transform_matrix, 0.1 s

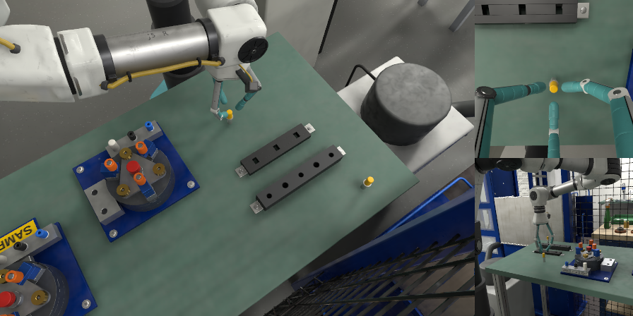R 356 -244 75, -1 0 -100, -83 -56 0, 27, tips 0 -20 200, 17 10 199, -17 10 199. Base. Camera 593 -598 742, -21 35 -91, 86 51 -1
matrix: 0.559 -0.829 -0.005 0.356 -0.829 -0.559 0.000 -0.244 -0.003 0.005 -1.000 0.075; gripper: 0.027; thumb: 0.000 -0.020 0.200; index: 0.017 0.010 0.199; middle: -0.017 0.010 0.199
base: 0.000 0.000 0.000

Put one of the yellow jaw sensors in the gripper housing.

matrix: 0.559 -0.829 -0.001 0.356 -0.829 -0.559 0.002 -0.243 -0.003 0.000 -1.000 0.073; middle: -0.017 0.010 0.200
